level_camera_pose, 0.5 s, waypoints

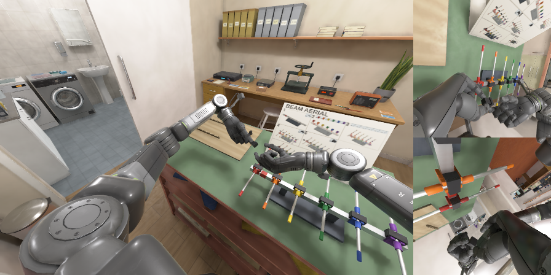R 202 359 383, -48 0 88, -76 50 -42, 22, tips 15 21 124, 15 72 125, 6 44 75, -10 40 66, -22 40 60. L 175 360 439, 36 8 -93, -44 -86 -24, 3, tips 15 -34 124, 16 -58 125, 7 -45 63, -10 -42 56, -22 -41 51. Base. Head 38 36. Camera 556, -1 61 79, 100 2 0
R551590346452500588424550458022t500500500i500500500m500500500r500500500l500500500 L544590360536508407456414476003t500500500i500500500m500500500r500500500l500500500 B500500500 E500500

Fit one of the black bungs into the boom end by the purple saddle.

R550590346452500588424550458022 L543590360536508407456414476000t503487496i502512495l501501501 B500501499
